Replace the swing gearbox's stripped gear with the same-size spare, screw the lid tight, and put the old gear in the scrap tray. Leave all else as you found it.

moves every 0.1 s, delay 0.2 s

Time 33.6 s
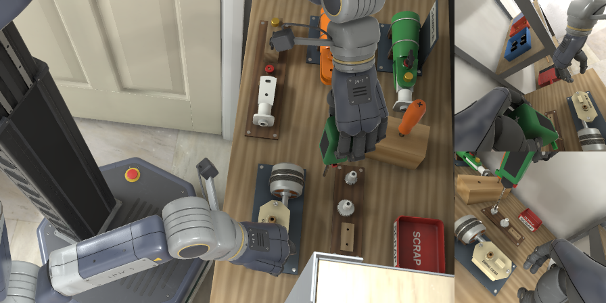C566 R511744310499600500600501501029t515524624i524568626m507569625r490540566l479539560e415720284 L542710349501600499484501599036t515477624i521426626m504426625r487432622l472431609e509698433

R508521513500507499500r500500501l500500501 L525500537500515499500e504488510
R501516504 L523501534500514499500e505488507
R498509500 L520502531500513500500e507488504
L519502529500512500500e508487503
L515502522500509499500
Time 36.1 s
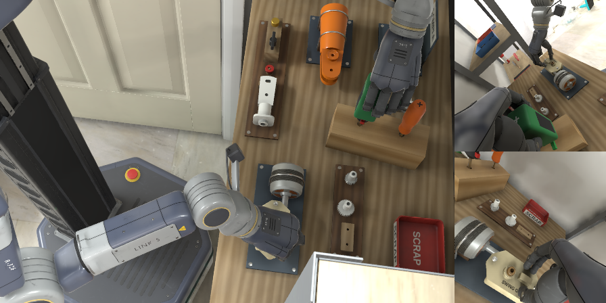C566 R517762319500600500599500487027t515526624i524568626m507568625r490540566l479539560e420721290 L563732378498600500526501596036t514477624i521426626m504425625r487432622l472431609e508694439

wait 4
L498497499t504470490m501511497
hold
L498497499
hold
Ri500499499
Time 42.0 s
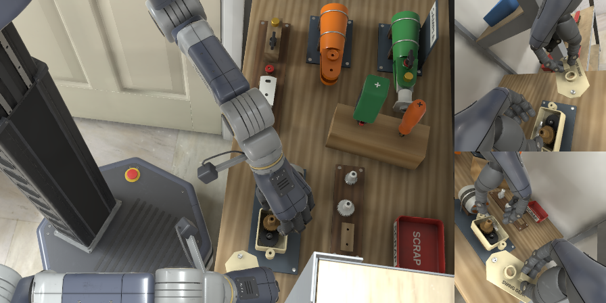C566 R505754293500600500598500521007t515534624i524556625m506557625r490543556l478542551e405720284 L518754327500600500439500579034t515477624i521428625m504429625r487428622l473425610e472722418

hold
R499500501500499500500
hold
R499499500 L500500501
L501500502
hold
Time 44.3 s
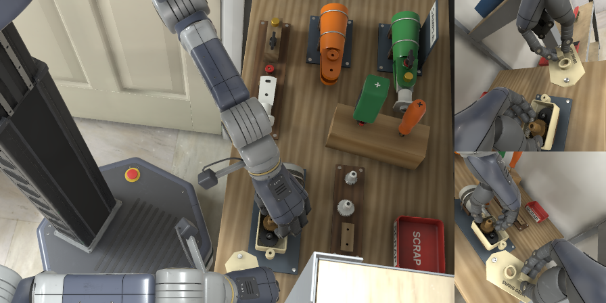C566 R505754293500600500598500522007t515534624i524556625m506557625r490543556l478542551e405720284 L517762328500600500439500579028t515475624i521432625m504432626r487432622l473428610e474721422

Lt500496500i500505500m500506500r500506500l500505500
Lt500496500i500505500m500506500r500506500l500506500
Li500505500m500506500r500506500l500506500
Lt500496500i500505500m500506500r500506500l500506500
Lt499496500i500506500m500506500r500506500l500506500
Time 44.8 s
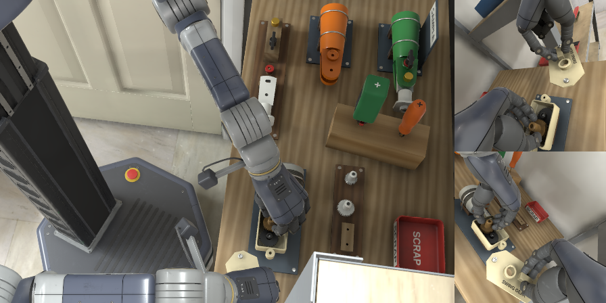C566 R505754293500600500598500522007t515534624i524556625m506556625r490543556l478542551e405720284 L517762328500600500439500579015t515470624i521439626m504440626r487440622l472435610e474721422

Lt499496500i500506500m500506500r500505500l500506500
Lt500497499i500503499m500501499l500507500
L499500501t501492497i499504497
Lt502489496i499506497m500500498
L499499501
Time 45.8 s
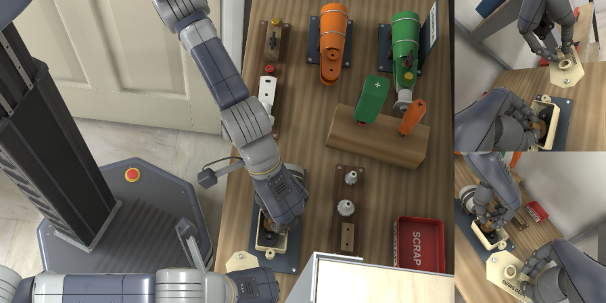C566 R505754293500600500598500522007t515534624i524556625m506556625r490543556l478542551e405720284 L517761328500600500439500579005t515465624i521442626m504448625r487450622l472449610e474721422

L507478500500499500500
L518481499501497500500
L530489498501496500500
L542497496500494500500
L553499495499492499500
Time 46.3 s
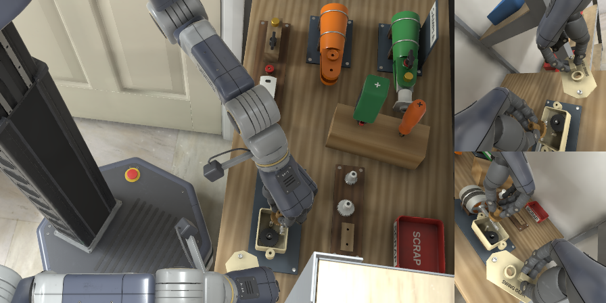C566 R505754293500600500598500522007t515534624i524556625m506556625r490543556l478542551e405720284 L521751328500600500438500578005t515465624i521443626m504448625r487451622l472449610e473722415

L555500495499492499500t502490497e548482496
L555501495499492500500t502488496i500510497e543480493
Ri497491497 L554502495499492500500t502487496e538480489
L554502495500492499500t502486495i500511496m501502499e534480486
L554502496500492499500t502486496i499512496m501503499e531479483
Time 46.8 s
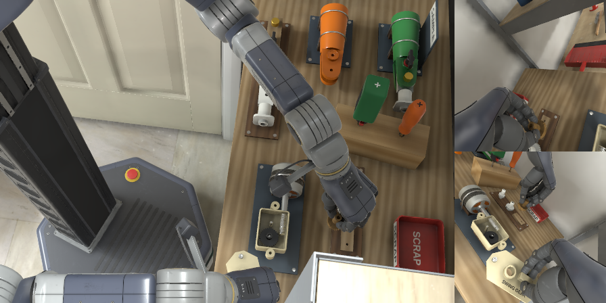C566 R506754293500600500598500522007t515534624i524556625m506556625r490543556l478542551e405720284 L549751325499600500428499569005t515465624i521443626m504448625r487451622l472449610e497714412

L553503496500492499500r500501500e528479481
L552504497500492499500e526478478
L544508497500494499500
L532513499500495499500
L518515501
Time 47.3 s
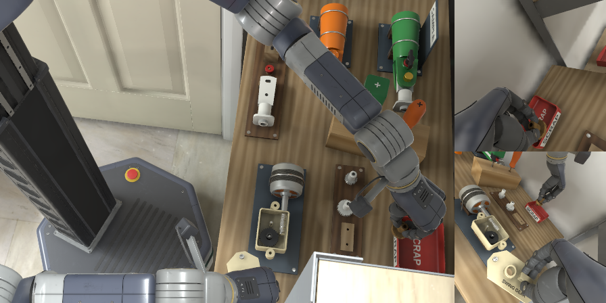C566 R506754293500600500598500522007t515534624i523557625m506556625r490543556l478542551e405720284 L578753321499600500418499558004t515464624i522443626m504448625r487451622l472449610e514703402

L507513502
L501509502t502489497i498511496
Lt502491497i499510496m500502499
hold
Lt502490497
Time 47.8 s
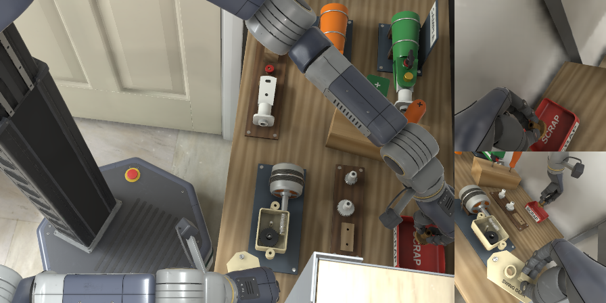C566 R505754293500600500598500522007t515534624i523557625m506556625r490543556l478542551e405720284 L588759320499600500416499554004t515464624i522443626m504448625r487452622l472449610e517699396

Rt501515495m500493497 Li499509497
L499503501
L498508501
L498514500
L499518500
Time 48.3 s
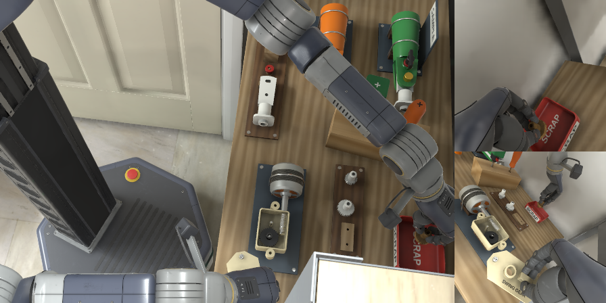C566 R506754293500600500598500522007t515534624i523556625m506556625r490543556l478542551e405720284 L588760321500600501416500554004t516465624i522443626m504448625r487452622l472449610e517699396

L499517500
L499510500
L498504500
hold
L499499501
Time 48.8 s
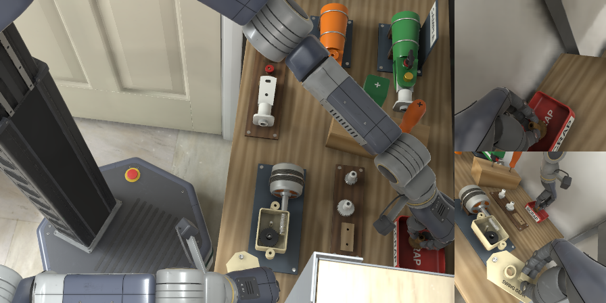C566 R506754293500600500598500522007t515534624i523556625m506556625r490543556l478542551e405720284 L588768320500600500416499554004t516465624i522443626m504448625r487452622l472449610e516700393

hold
hold
Lt501495499i499505499m500501500
Lt499500500i500501500m500501500
L499499501t500502500i500499500m500498500r500498500l500498500
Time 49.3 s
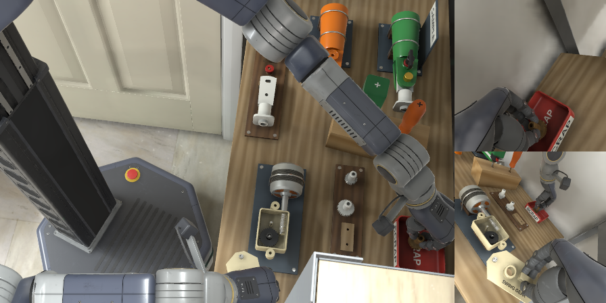C566 R505754293500600500598500522007t515534624i523556625m506556625r490543556l478542551e405720284 L588769320500600500416500554004t516465624i522443626m504448625r487452622l472449610e516700393

Lt500503500i500497500m500497500r500497500l500497500
Rt500515495i499492497m500494497 Lt500503500i500496500m500495500r500495500l500495500
Lt500507500i500491499m500489500r500490500l499489500
Lt500509500i500489499m500489500r500480501l500482500
Lt500506500i499492499m500488500r500483500
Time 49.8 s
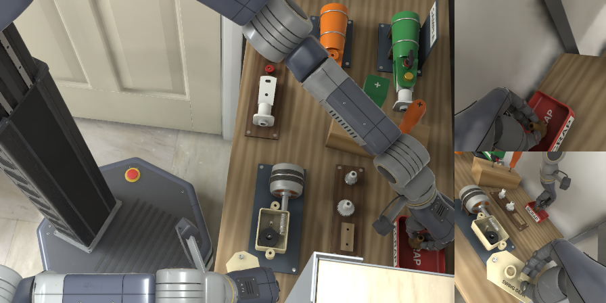C566 R505754293500600500598500522007t515534624i523556625m506556625r490543556l478542551e405720284 L588769320500600500416500554011t515469624i522440626m504445625r487449622l472446610e516700393

Lr500490499
Lr500497499
hold
hold
L499495501
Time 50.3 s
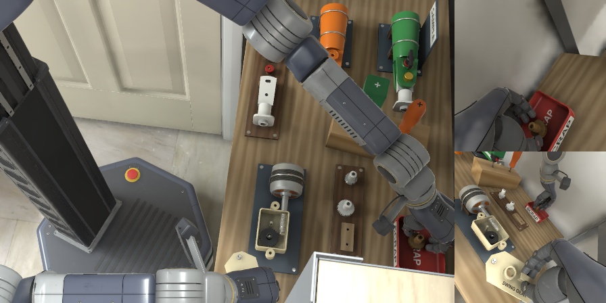C566 R505754293500600500598500522007t514534624i523556625m507557625r490543556l478542551e405720284 L588769320500600500416500554030t515476625i521430625m504431625r487431621l472429610e516700393

L499489501
L495482502
L489476505
L479479511e493509524
L465487518e482518531
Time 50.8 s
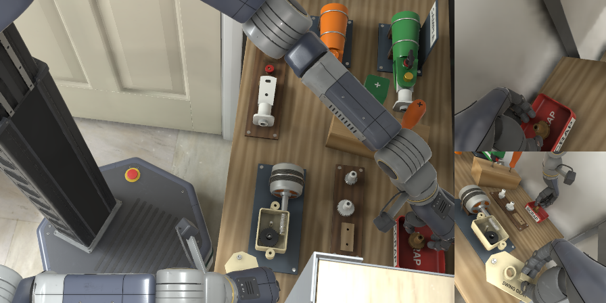C566 R506754293500600500598500522007t514534624i523556625m507557625r490543556l478542551e405720284 L587763321500600500416500554031t515476625i521430625m504431625r487430622l472428610e516700395

L455494523e470525532
L450497525e461526528
L452500524e458524522
L458504521e458521515
L470507515e467515508
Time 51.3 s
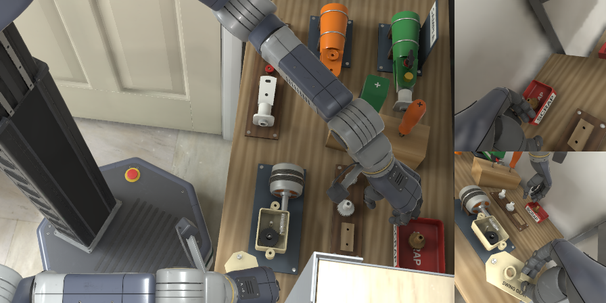C566 R505754293500600500598500522007t514534624i523556625m507557625r490543556l478542551e405720284 L566758332501600500416500554031t515476625i521430625m504431625r487430622l472428610e503711411

R499500500t502515495m499493497 L484509507e482508503
L494508502e494503500
L498504501e499500500
L499501501e501499500
Le501499500
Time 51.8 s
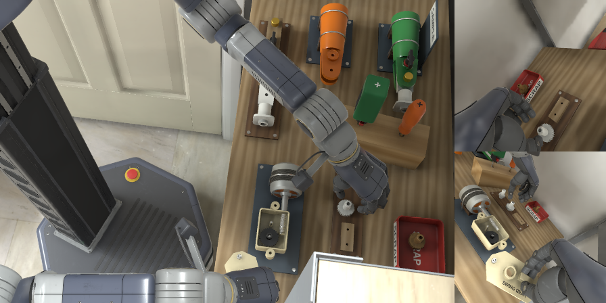C566 R505754293500600500598500522007t515534624i523556625m507557625r490543556l478542551e405720284 L555761337500600500416500554031t515476625i521430625m504431625r487430622l472428610e488719415

hold
hold
L499503500
L499507501
L498512501
L498514501
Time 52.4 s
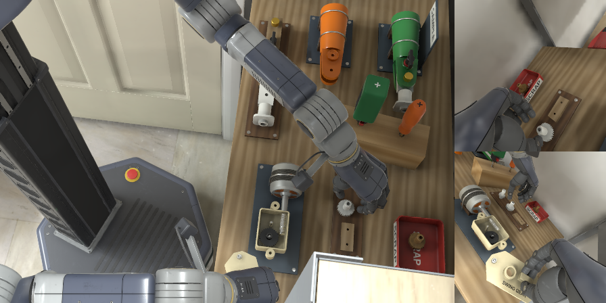C566 R505754293500600500598500522007t515534624i523556625m507557625r490543556l478542551e405720284 L555762337500600501416500554031t515476625i521430625m504431625r487430622l472428610e488718415

L498511501
L499506501
hold
L499500500
hold
